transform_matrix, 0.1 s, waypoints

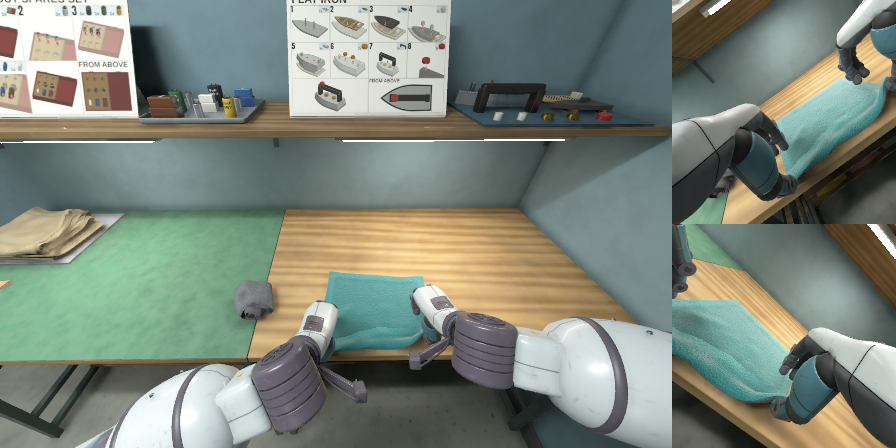R 574 -216 835, 22 -13 -97, 97 9 21, 45, tips 21 25 153, 30 90 155, 6 91 154. L 533 24 834, 24 -3 -97, -96 11 -24, 46, tips 21 -25 153, 30 -91 154, 6 -91 155. Base. Head 0 37. Camera 224 0 1403, 80 0 -60, 0 -100 0
right matrix: -0.063 0.974 0.218 0.574 0.987 0.093 -0.128 -0.216 -0.144 0.207 -0.968 0.835; gripper: 0.045; thumb: 0.021 0.025 0.153; index: 0.030 0.090 0.155; middle: 0.006 0.091 0.154
left matrix: -0.108 -0.964 0.243 0.533 -0.994 0.105 -0.027 0.024 0.000 -0.245 -0.970 0.834; gripper: 0.046; thumb: 0.021 -0.025 0.153; index: 0.030 -0.091 0.154; middle: 0.006 -0.091 0.155
base: 0.000 0.000 0.000
head: 0.000 0.648

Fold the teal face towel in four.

right matrix: -0.063 0.974 0.216 0.574 0.987 0.093 -0.128 -0.216 -0.145 0.205 -0.968 0.857; gripper: 0.046; thumb: 0.022 0.024 0.153
left matrix: -0.108 -0.963 0.248 0.533 -0.994 0.106 -0.022 0.024 -0.005 -0.249 -0.969 0.854; index: 0.030 -0.091 0.155; middle: 0.006 -0.092 0.154
head: -0.009 0.646
